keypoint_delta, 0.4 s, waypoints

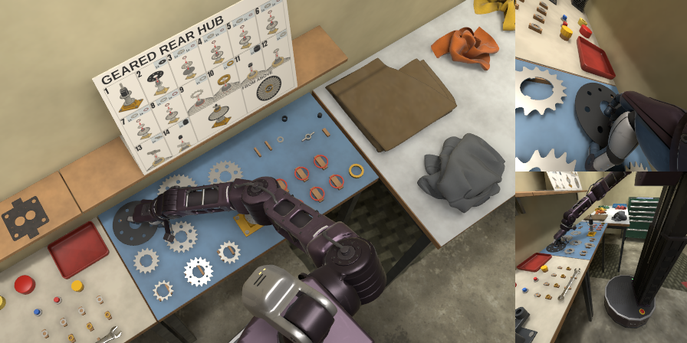R -309 1453 473, 0 100 0, -99 0 15, 32, tips 12 9 91, 13 70 92, 5 37 62, -8 34 56, -18 33 50. Base. Camera 2256, -1 92 40, 100 1 0

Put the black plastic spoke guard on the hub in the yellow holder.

R500472500495500502504501500t500500500i500500500m500500500r500500500l500500500 B500501500
